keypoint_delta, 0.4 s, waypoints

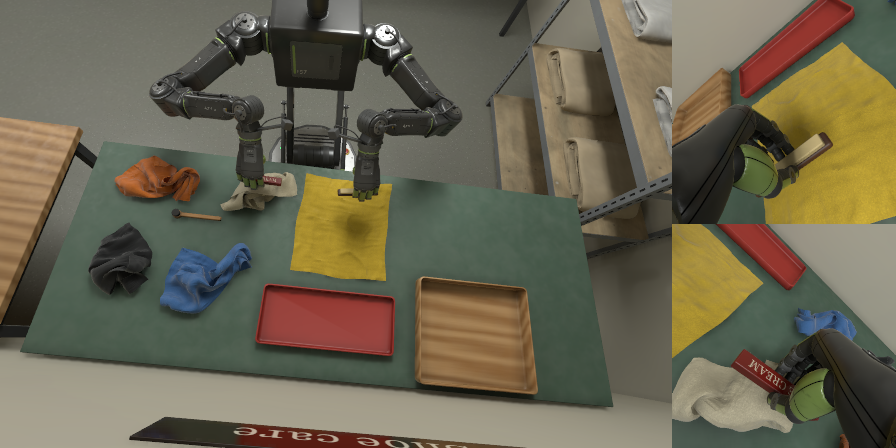R -162 907 463, 0 100 1, -2 1 -100, 17, tips 16 29 125, 21 60 126, 4 60 125, -12 59 122, -28 56 109. L 137 898 432, 0 100 0, 1 0 100, 11, tips 15 -32 124, 21 -59 125, 4 -59 125, -13 -58 121, -27 -57 109. Base. Camera 1005, 8 94 33, 100 -8 0

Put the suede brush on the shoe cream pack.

R501500500499500485500499514t500518495i500492498m500495498r500497499l500500500 L501500500500500488500500511t500487496i500508497m499503499r500501499l500500500 B534597474
